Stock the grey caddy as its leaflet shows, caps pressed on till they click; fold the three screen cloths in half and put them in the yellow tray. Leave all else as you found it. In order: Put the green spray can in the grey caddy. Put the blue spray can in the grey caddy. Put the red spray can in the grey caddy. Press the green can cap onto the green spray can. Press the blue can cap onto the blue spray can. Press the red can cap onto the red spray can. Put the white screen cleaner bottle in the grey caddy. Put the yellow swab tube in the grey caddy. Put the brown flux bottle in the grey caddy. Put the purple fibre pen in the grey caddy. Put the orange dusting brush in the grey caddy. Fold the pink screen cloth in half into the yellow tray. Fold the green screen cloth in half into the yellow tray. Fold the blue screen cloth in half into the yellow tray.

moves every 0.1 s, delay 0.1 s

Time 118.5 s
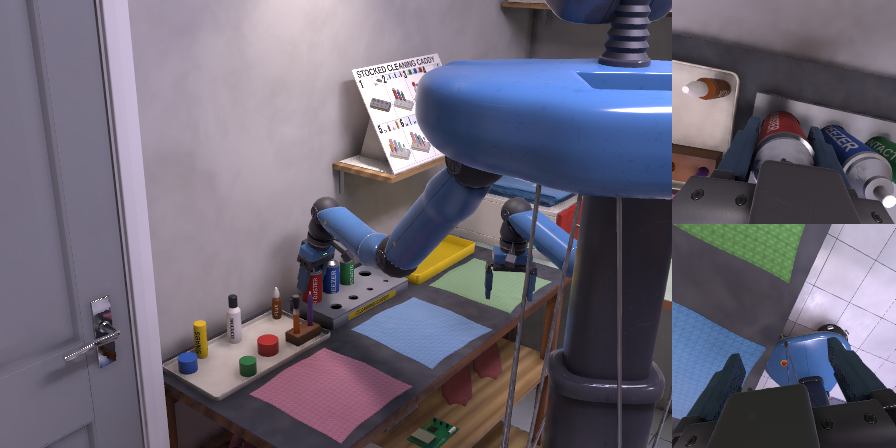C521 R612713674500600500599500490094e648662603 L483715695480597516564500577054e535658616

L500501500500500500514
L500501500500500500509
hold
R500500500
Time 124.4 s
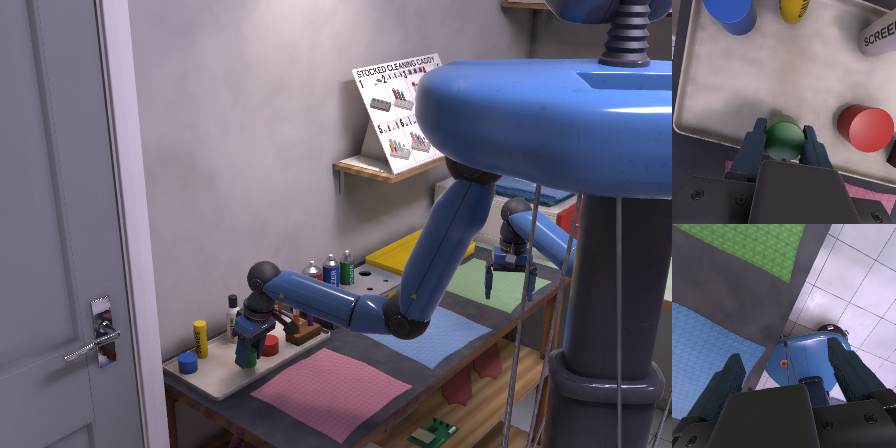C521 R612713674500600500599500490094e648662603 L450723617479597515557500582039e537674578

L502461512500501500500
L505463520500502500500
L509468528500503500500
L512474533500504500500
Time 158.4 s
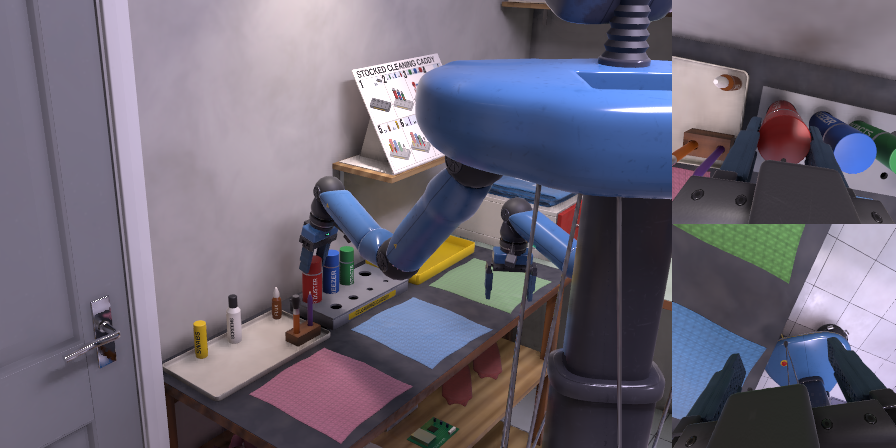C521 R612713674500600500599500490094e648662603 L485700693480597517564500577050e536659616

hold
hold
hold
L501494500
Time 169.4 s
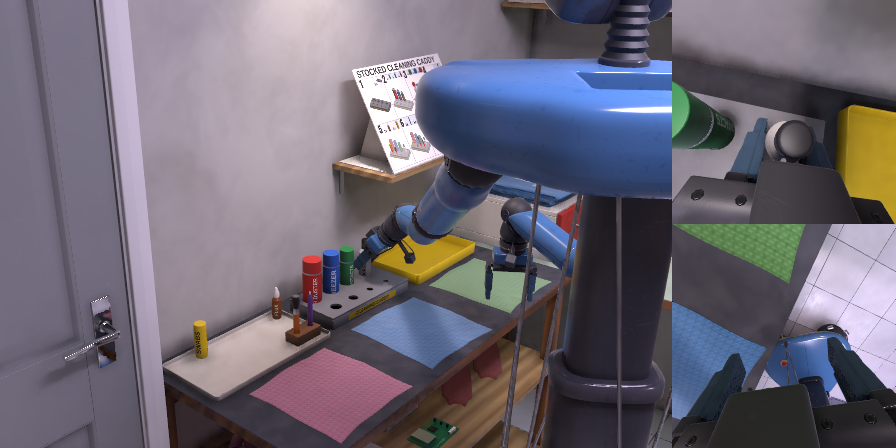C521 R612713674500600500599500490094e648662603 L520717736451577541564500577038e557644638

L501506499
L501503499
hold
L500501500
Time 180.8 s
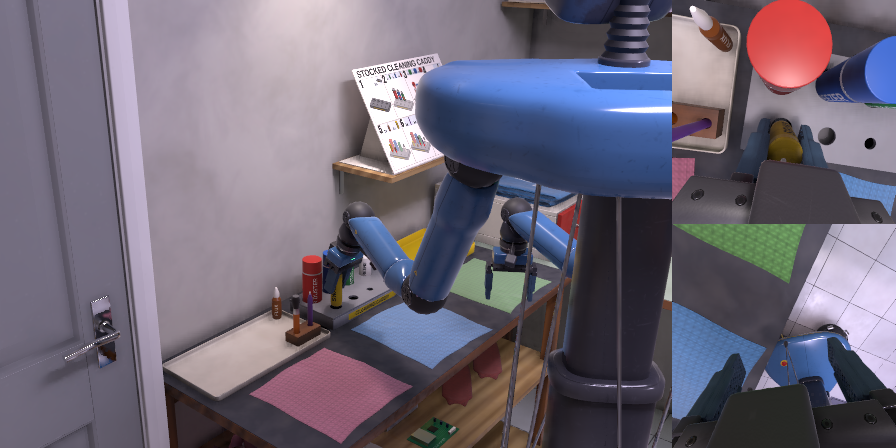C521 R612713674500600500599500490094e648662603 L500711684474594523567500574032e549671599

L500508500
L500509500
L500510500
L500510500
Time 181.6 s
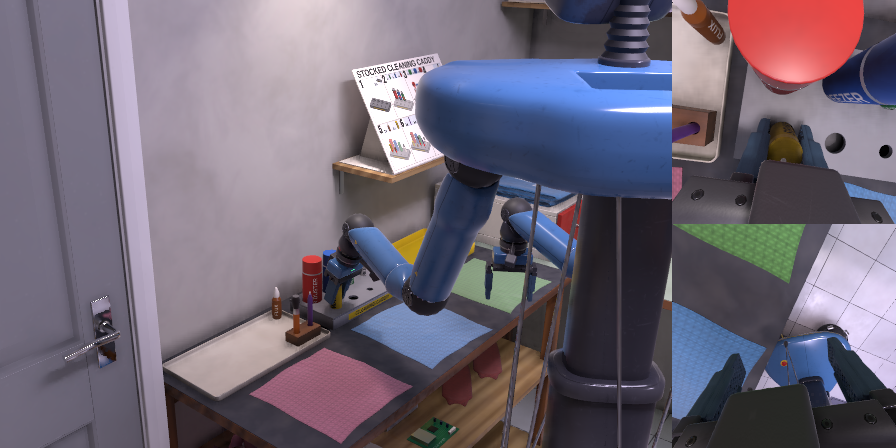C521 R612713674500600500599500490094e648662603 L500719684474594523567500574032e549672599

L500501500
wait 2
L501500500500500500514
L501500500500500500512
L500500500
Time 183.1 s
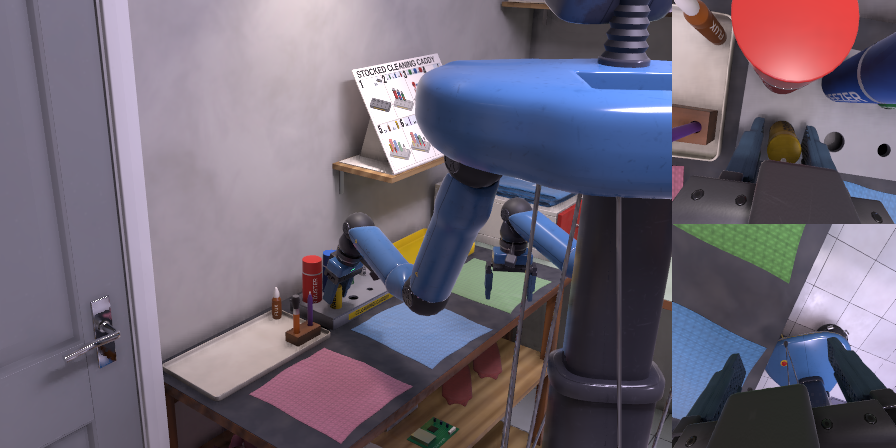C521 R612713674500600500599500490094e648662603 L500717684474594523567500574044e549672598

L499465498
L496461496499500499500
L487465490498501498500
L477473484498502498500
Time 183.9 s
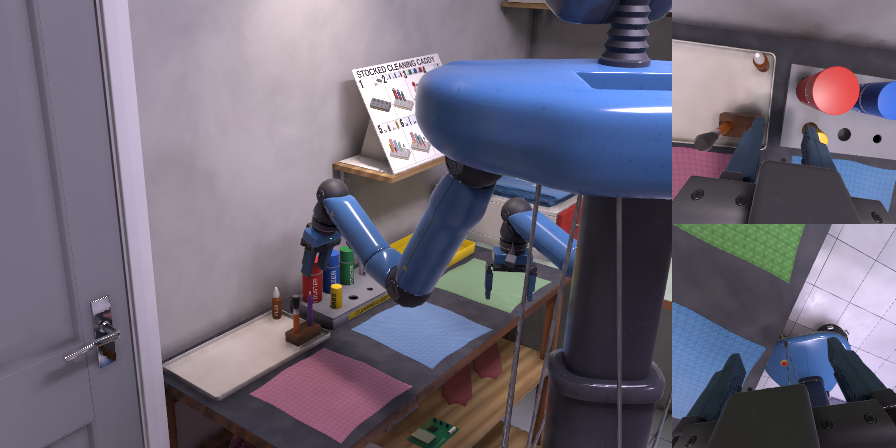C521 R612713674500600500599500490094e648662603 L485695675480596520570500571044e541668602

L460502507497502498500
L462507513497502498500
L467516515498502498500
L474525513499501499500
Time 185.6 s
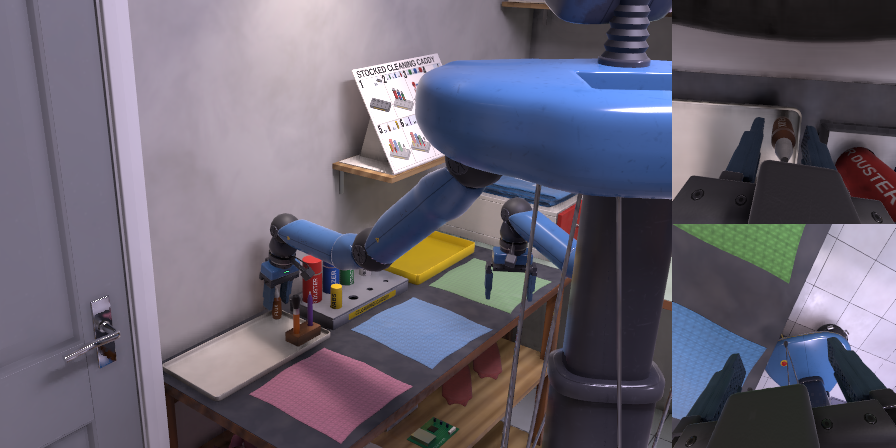C521 R612713674500600500599500490094e648662603 L462722682486598515573500568044e522653614

L500500500500500500460
L500499500500500500460
hold
L500500500500500500460
L500500500500500500473
hold
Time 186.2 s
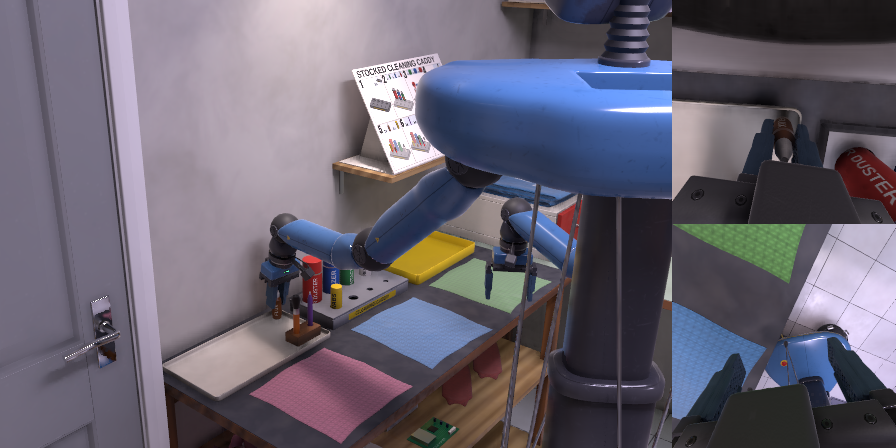C521 R612713674500600500599500490094e648662603 L462722682486598515573500568024e522653614

hold
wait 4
L500494499
L500488498
L501478498
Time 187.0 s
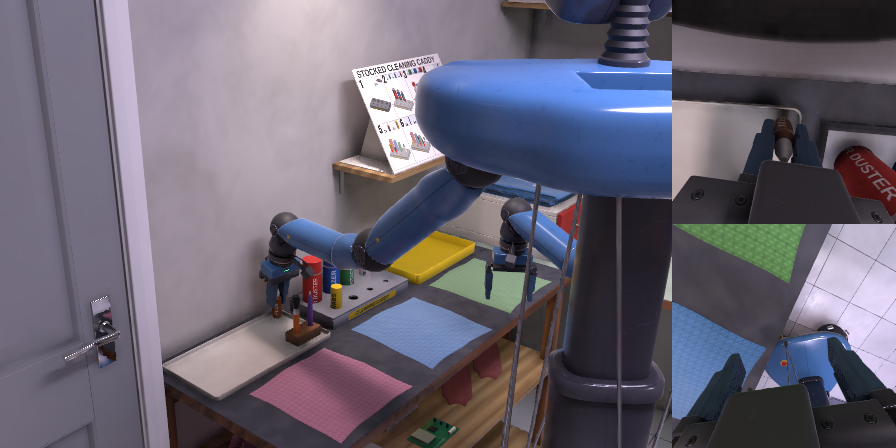C521 R612713674500600500599500490094e648662603 L462721682486598515573500568023e522653614

L502470498
L502462497
L503458496
L509459494
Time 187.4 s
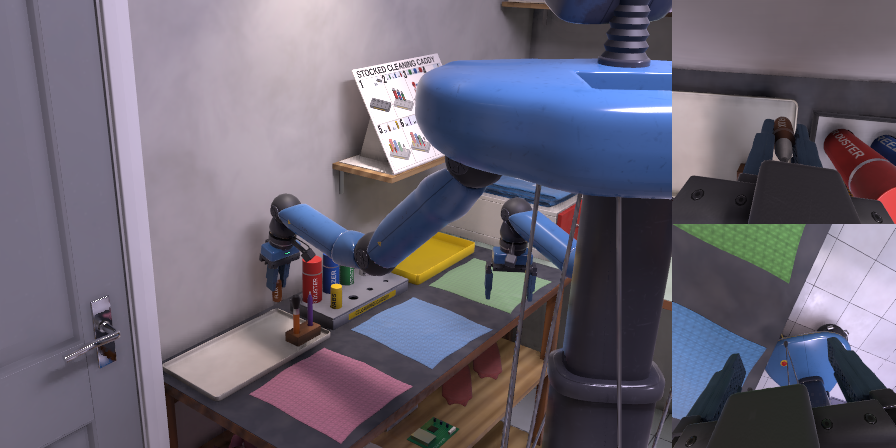C521 R612713674500600500599500490094e648662603 L462706681486598516573500568023e524655612

L516463491
L527474488
L536484486
L541492490
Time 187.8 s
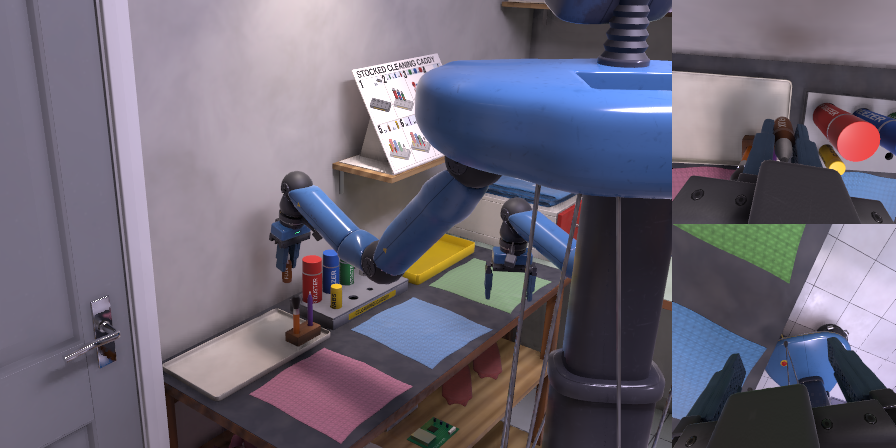C521 R612713674500600500599500490094e648662603 L471693677485598516573500568023e527659610

L543495498499499500500
L543499507499498500500
L542502516500497499500
L538502522500497499500
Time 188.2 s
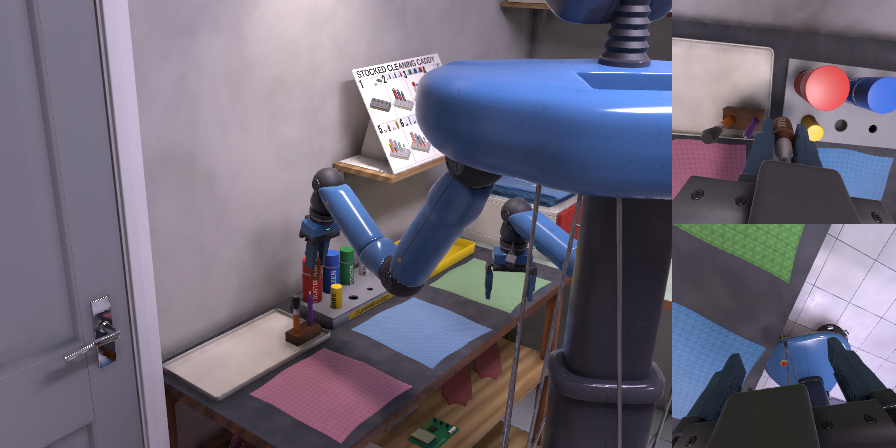C521 R612713674500600500599500490094e648662603 L490691677485598515571501570023e537665607

L536502526
L534503529500499500500
L531506530
L526514527
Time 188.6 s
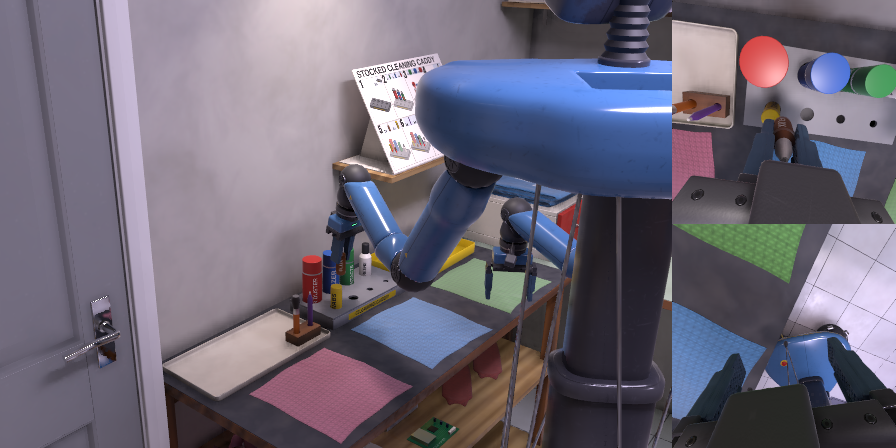C521 R612713674500600500599500490094e648662603 L505692689485598514569501572023e544664611

L520524522
L511530512
L503530504
L500525500
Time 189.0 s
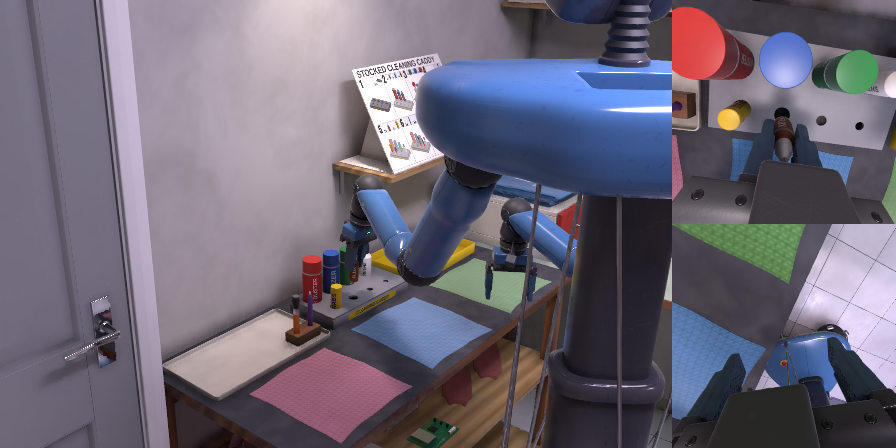C521 R612713674500600500599500490094e648662603 L513703697485598514569501572023e547663615

L499518499
L500513499
L500510499
L500506499
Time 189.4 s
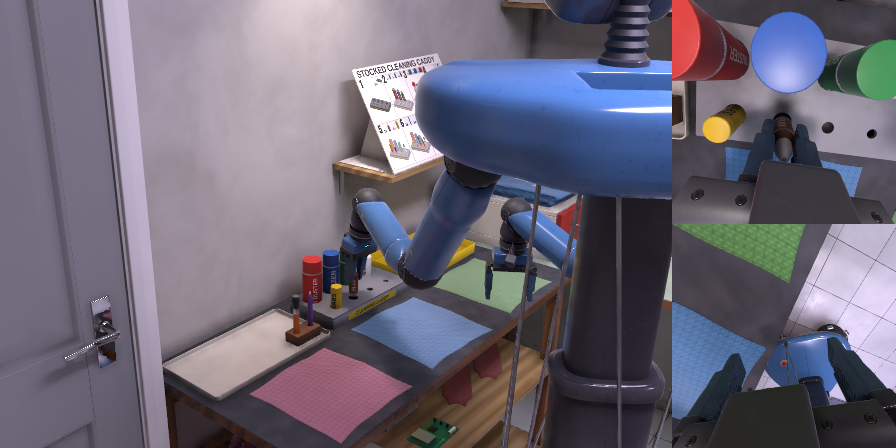C521 R612713674500600500599500490094e648662603 L513711697485598514569500572023e548664614

hold
hold
hold
L501500500
L501502500
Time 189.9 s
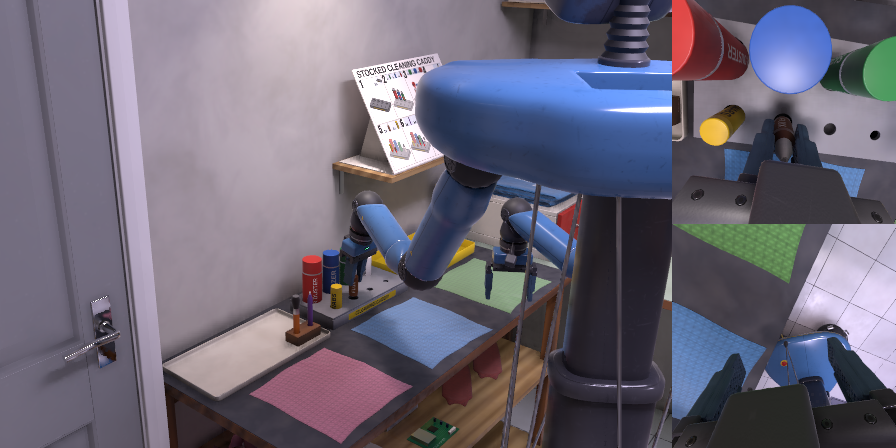C521 R612713674500600500599500490094e648662603 L512712696485598514570500572023e548664613

L501505500
L500507500
L500508500
L500509500
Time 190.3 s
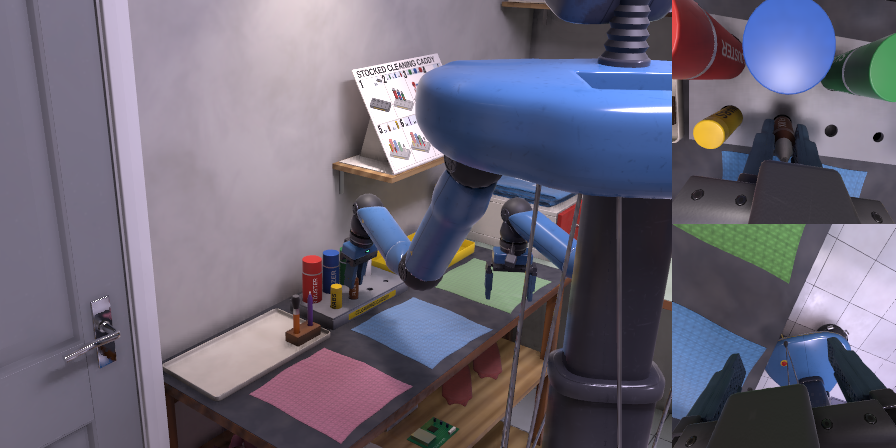C521 R612713674500600500599500490094e648662603 L513715697485598514570500572023e548664613

L500510499
L500509499
L500509500
L500508500
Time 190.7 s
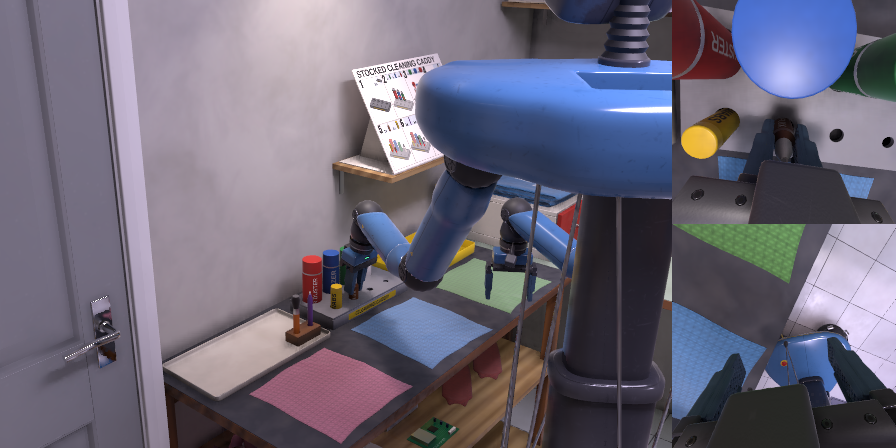C521 R612713674500600500599500490094e648662603 L513719696485598514570500572023e548664613

L500506500
L500504500
hold
hold
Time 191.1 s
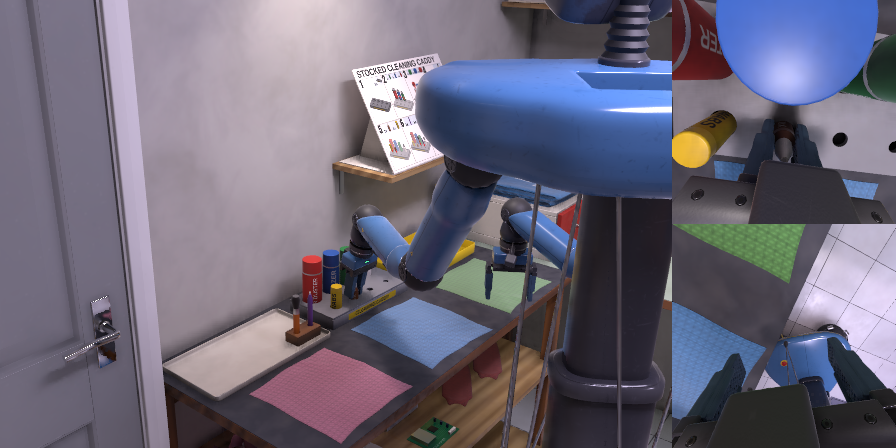C521 R612713674500600500599500490094e648662603 L513722697485598514570500572023e548664613

L500500500500500500514
L500500500500500500513
hold
hold
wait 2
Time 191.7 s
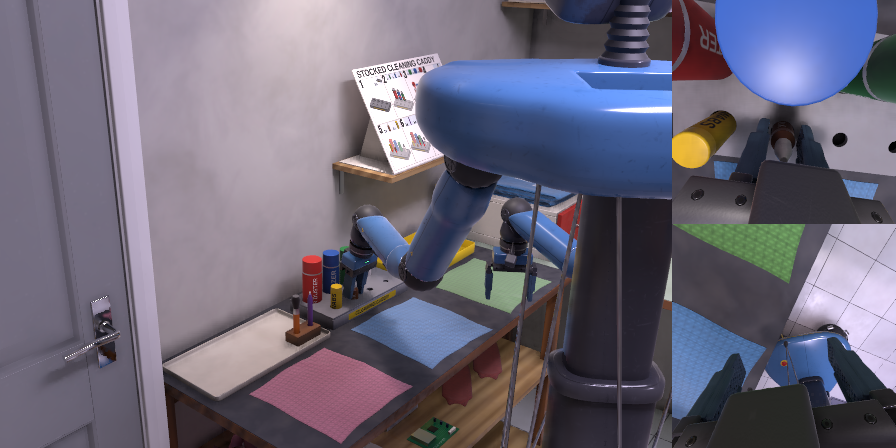C521 R612713674500600500599500490094e648662603 L513722697485598514570500572037e548664613

hold
hold
L501495499
L501489499501500500500
L501480499502499501500
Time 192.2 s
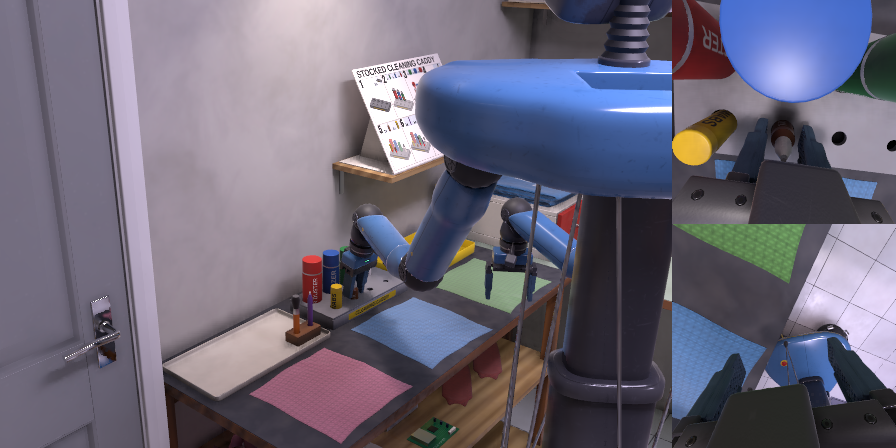C521 R612713674500600500599500490094e648662603 L513720696485598514570500572036e548664613

L500473498
L500466497501499502500
L498463493502499503503
L493472481503499504500
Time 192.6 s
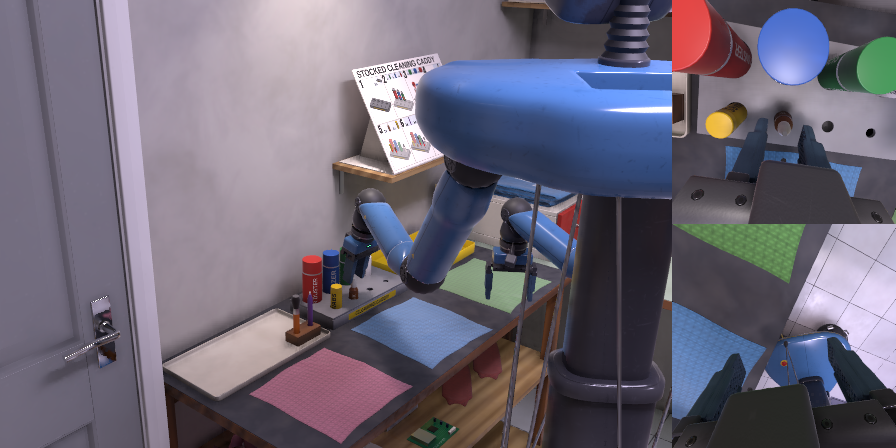C521 R612713674500600500599500490094e648662603 L513707695482597517569500573036e549665612

L487485470504498505497
L483495464505498505500
L481500462504499505496
L481503461504499506500
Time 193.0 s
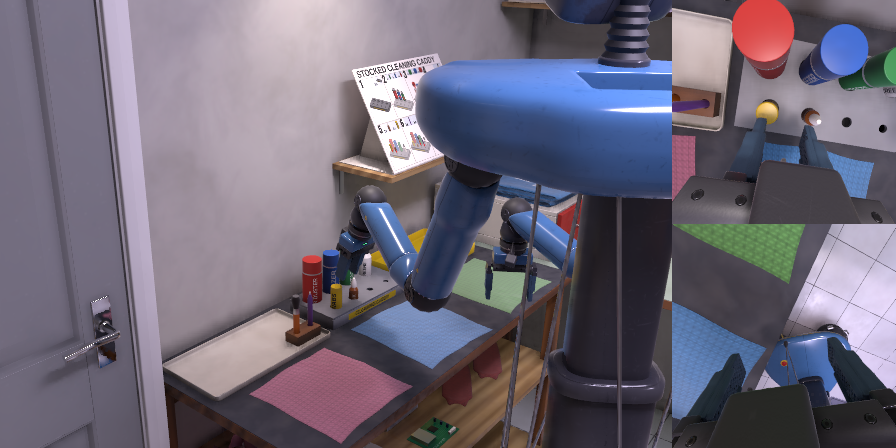C521 R612713674500600500599500490094e648662603 L507702682475594523567500574039e550671601

L482503462504498506500
L482502463504498505500
L481503463504499505500
L479508467504499505500
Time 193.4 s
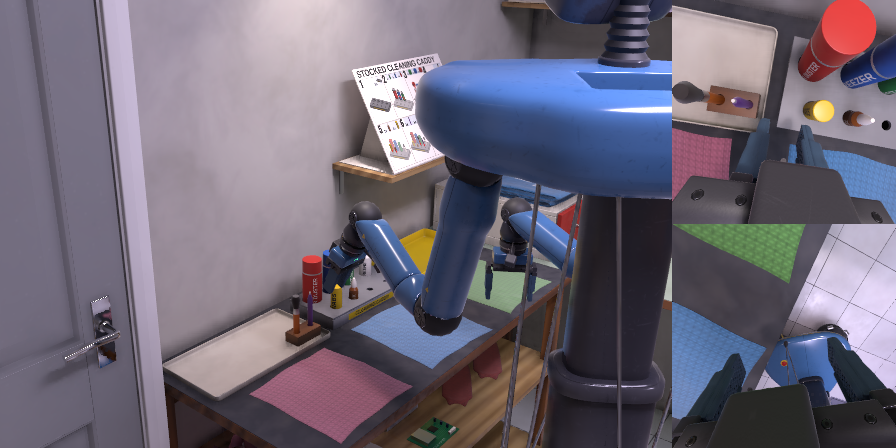C521 R612713674500600500599500490094e648662603 L498702666467590528565500576032e554676585

L477514474504499505503
L479519489
L483522502501499501500
L487519508
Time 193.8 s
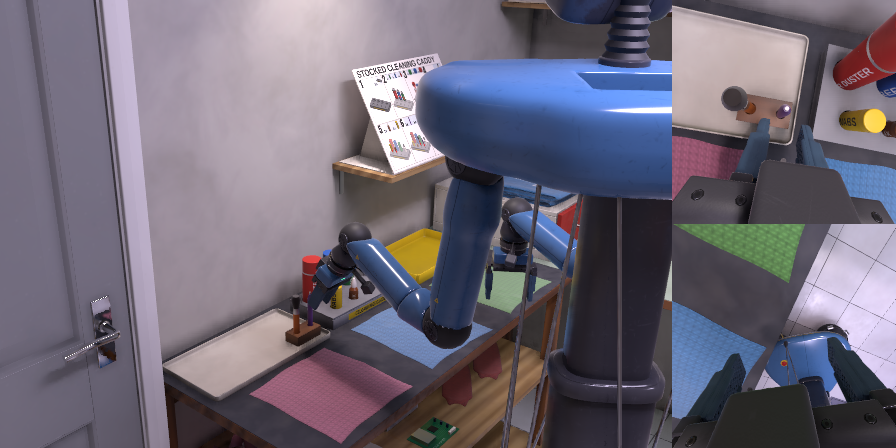C521 R612713674500600500599500490094e648662603 L489709658462587532565500576032e557678576

L491515507500500501503
L492511506500500501495
L493510505
L494509505
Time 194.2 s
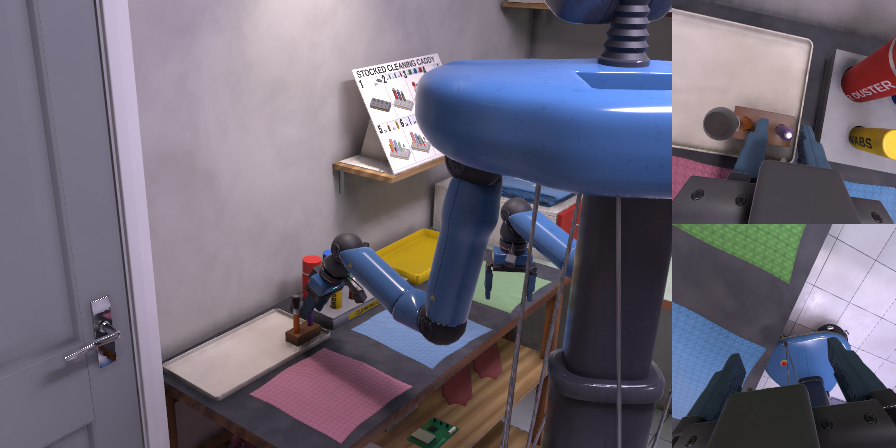C521 R612713674500600500599500490094e648662603 L485716661461586532564500577035e555677578

L495508504
hold
hold
hold
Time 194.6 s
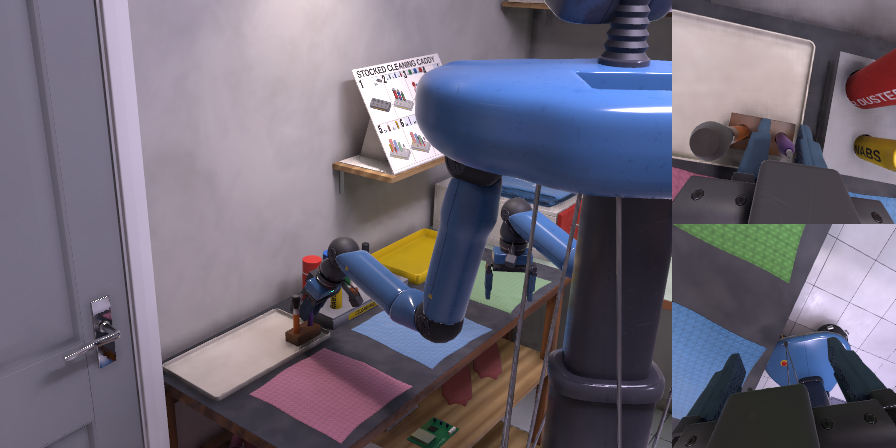C521 R612713674500600500599500490094e648662603 L483719662461587532564500577030e554677580

L500500500
L500500500
hold
hold
L500500500500500500470
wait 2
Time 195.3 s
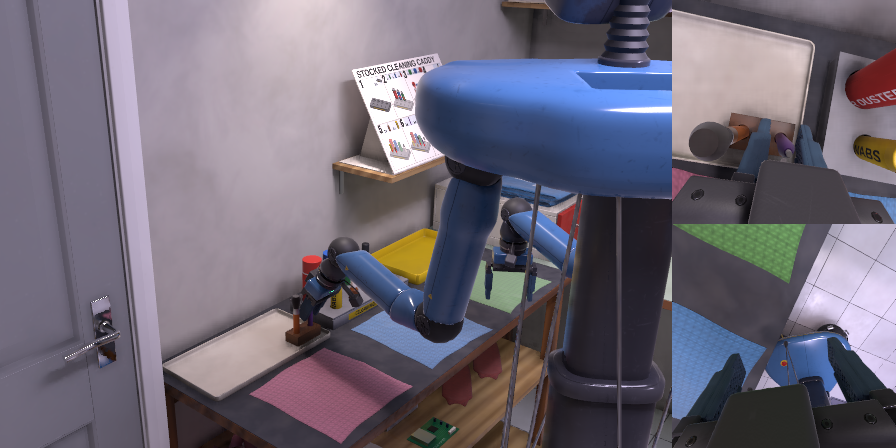C521 R612713674500600500599500490094e648662603 L483719662461587532564500577030e554677580

hold
hold
hold
hold
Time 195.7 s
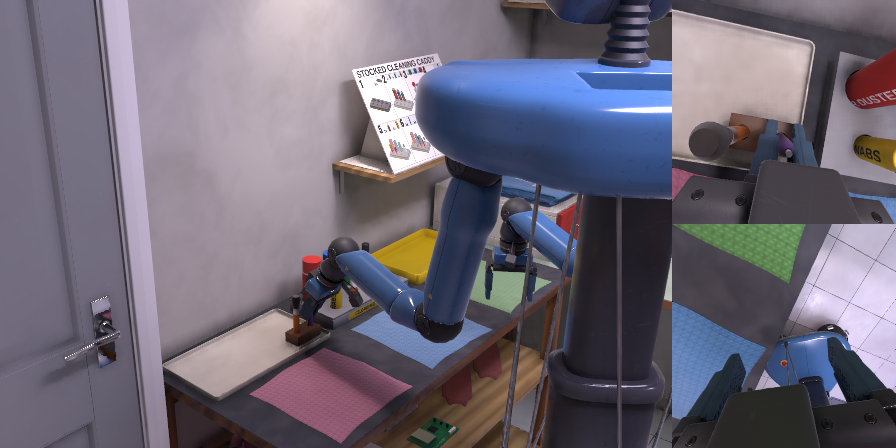C521 R612713674500600500599500490094e648662603 L483719662461587532564500577016e554677580

hold
L500497500
L500494500
L500490500
L501487500
L501483500
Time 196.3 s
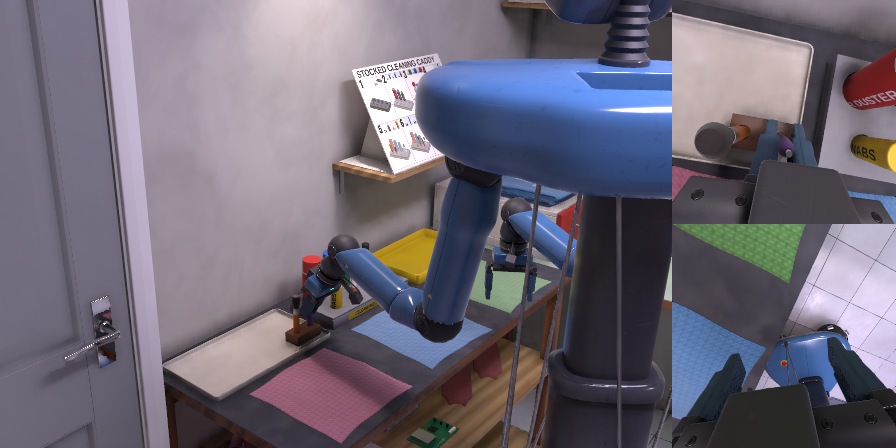C521 R612713674500600500599500490094e648662603 L483716662461586532564500577016e554677580

L501479500
L504476501
L510477503
L521485507
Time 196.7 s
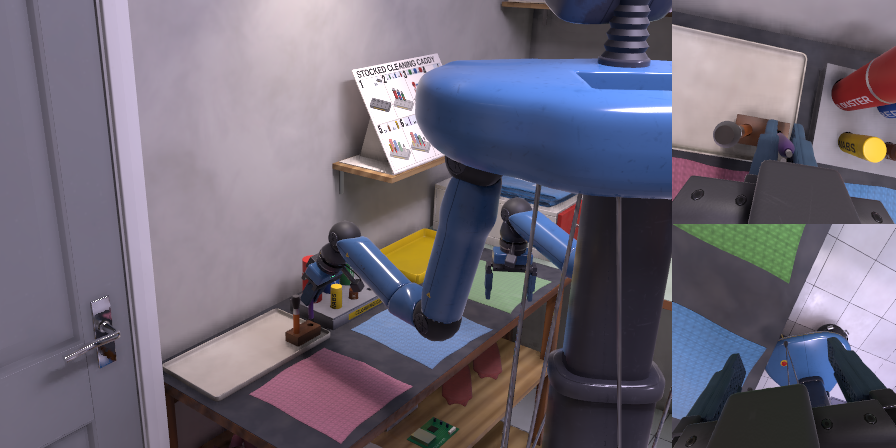C521 R612713674500600500599500490094e648662603 L484708662461586532564500577016e553677581

L531495511
L537500514
L539501517
L536501521
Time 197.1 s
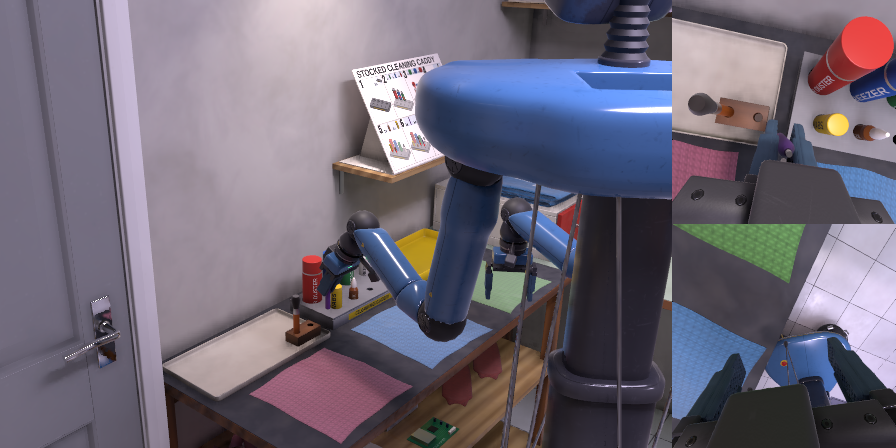C521 R612713674500600500599500490094e648662603 L496704667461586532564500577016e556677581

L533501526500501499500
L530501531
L528502533500501500500
L526501534500501500500
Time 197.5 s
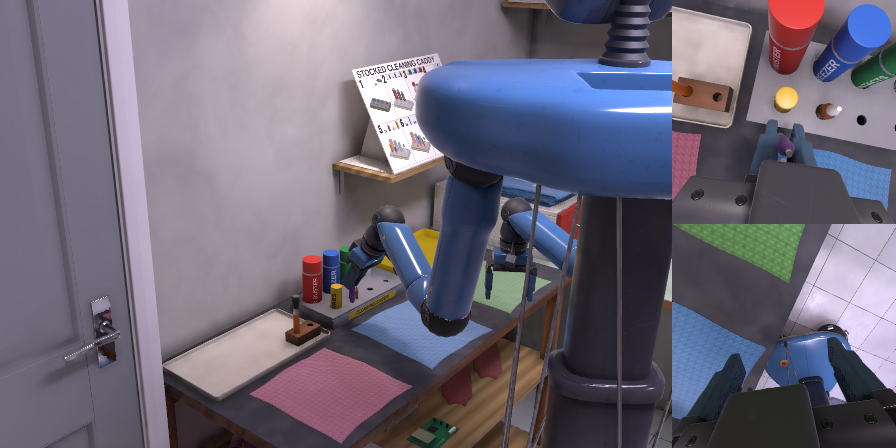C521 R612713674500600500599500490094e648662603 L512705678462587532565500576016e558676586

L526500534
L526500534501502500500
L526501534
L523501535
